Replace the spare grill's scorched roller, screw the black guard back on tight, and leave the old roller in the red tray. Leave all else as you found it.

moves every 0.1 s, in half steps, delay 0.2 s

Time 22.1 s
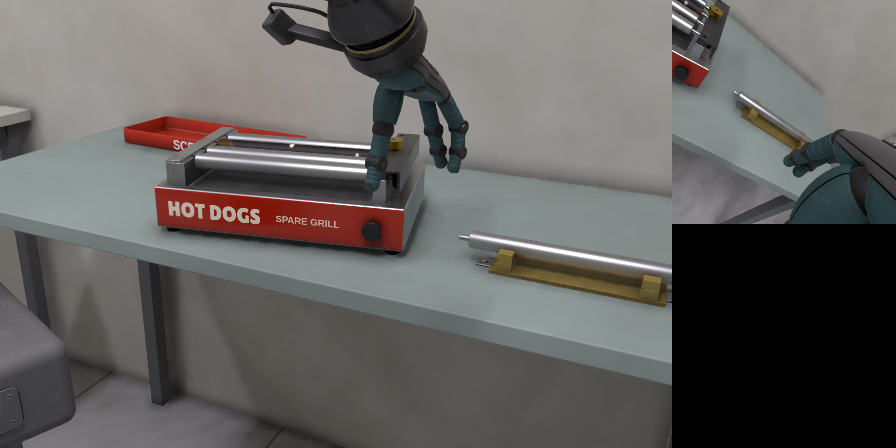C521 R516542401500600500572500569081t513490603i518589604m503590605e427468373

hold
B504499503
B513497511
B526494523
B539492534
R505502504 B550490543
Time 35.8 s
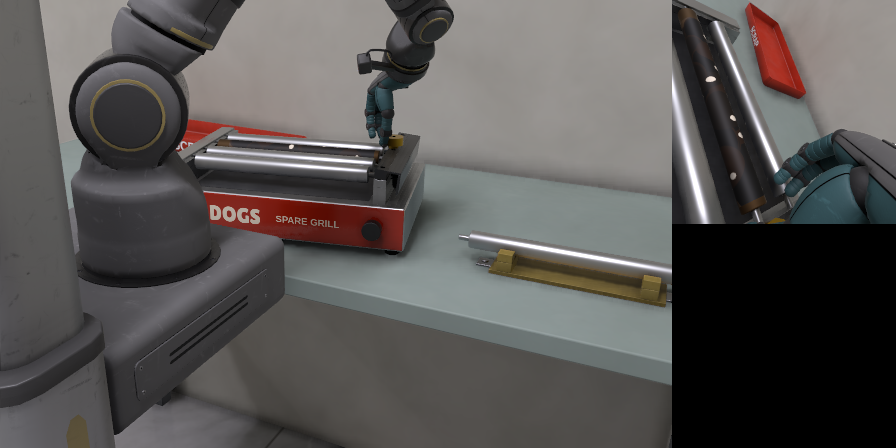C521 R516561510500600500471500596040t518513605i518566605m503566605e487478429

R523500533t495502500
R507500540t496504500
R488500537t498504500
R473500528t500504500
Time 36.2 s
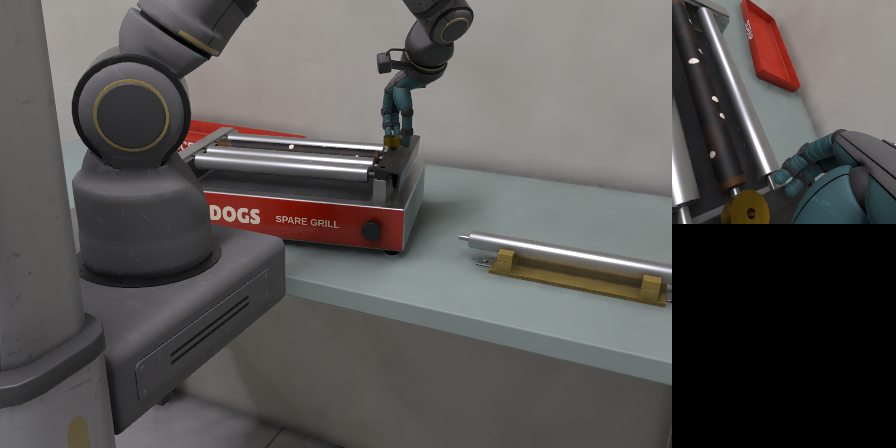C521 R522561513499600500471500596045t512508604i518566605m503566605e491481431

R462498513t501504500
R460498497t503503500
R466500478t505501500
R478502464t505498501
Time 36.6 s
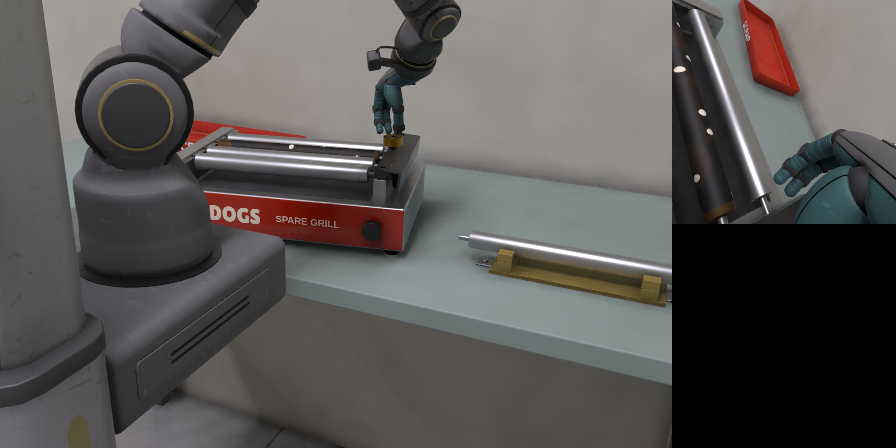C521 R518561518500600500471500596039t508515604i518566605m503566605e490482434

R497502457t504495501
R516502458t502493501
R531500469t500492500
R538500481t497493500
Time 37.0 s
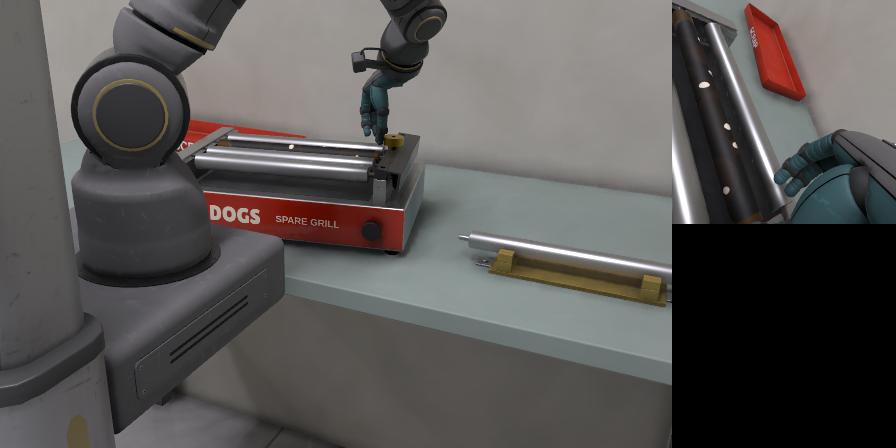C521 R514561512500600500471500596037t516517605i518566605m503566605e487478431

R528500491t496496500
R516500498t496499500
Rt497501500
Rt498503500
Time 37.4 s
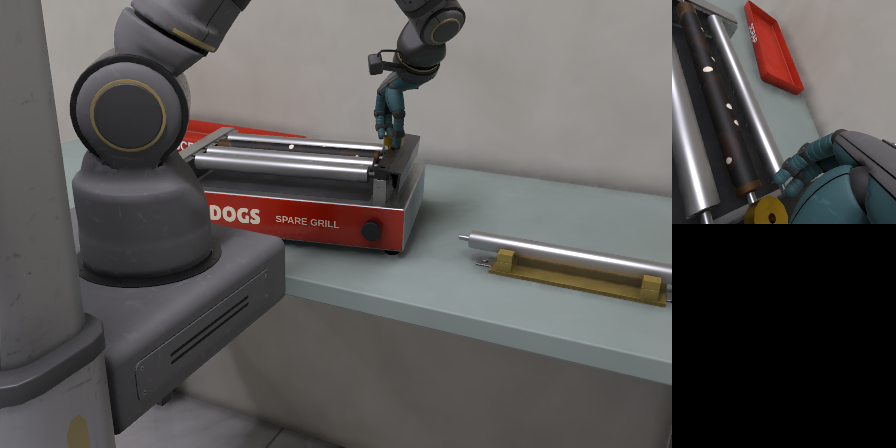C521 R519561509500600500471500596045t514508605i518566605m503566605e489479429

Rt500504500
hold
hold
R502500496t500500499i500494500m501495500
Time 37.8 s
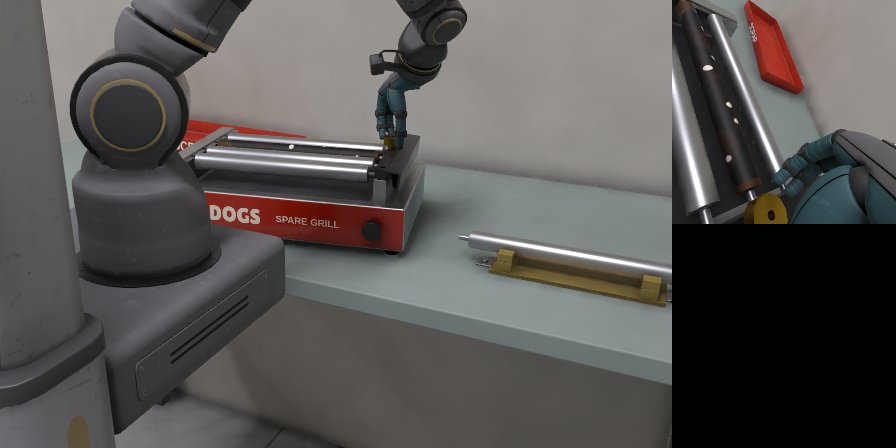C521 R519561509500600500471500596044t512510605i518566605m503566605e489479429

R503500490t500500499i500490500
R505500486t500499500i500495500m500495500
R505498486i500495500m500495500
R504498489i500497500m500495500
